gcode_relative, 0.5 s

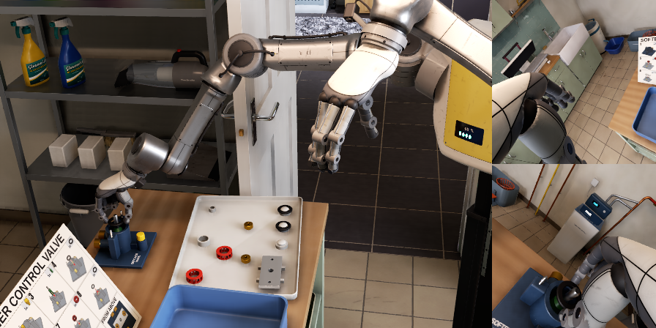R 596 -787 105, 2 -2 -100, 62 -78 3, 24, tips 14 21 134, 16 77 135, 7 47 71, -11 45 63. L 653 5 626, 0 0 -100, -100 0 0, 104, tips 9 10 133, 25 -112 135, 7 -113 135, -11 -113 131. Base. Camera 1355 527 1096, -60 -63 -50, -70 71 -5

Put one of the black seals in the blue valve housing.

T1 G91 G1 X-0.5 Y0.2 Z-6.4 A0.0 B-0.2 C0.0 S9.6
T1 M100 (index) 0.9 -0.3 -0.3
